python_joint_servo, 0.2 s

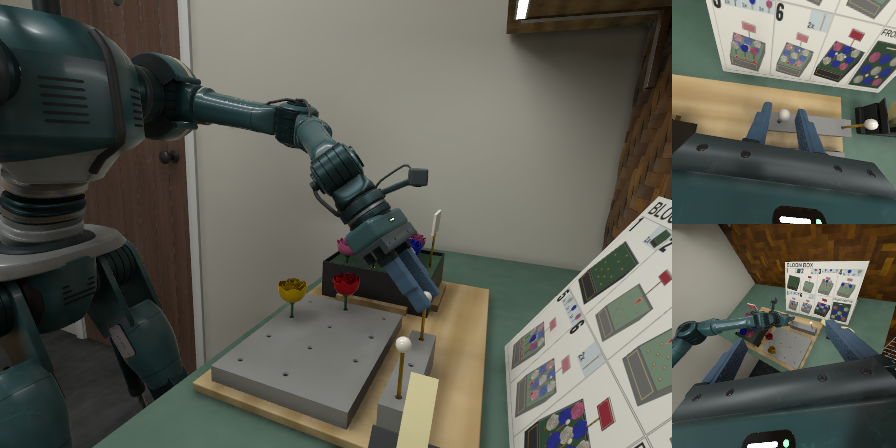R joints 66 63 -9 127 -85 88 30, 397 -232 492, 69 52 -50, 54 -83 -12, 110. L joints 82 9 -99 67 -132 53 65, 664 -4 124, 66 -12 -74, -18 -98 0, 34. Torso joints 416. Base. Camera 689 -475 322, -30 93 -23, 95 32 4
right.servo_j([1.155, 1.102, -0.152, 2.214, -1.485, 1.537, 0.521])
right.gripper.move(0.110)
left.servo_j([1.434, 0.161, -1.736, 1.161, -2.298, 0.922, 1.139])
left.gripper.move(0.034)
torso.move(0.416)
base.move(0.000, 0.000, 0.000)

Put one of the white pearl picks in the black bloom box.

left.gripper.move(0.013)
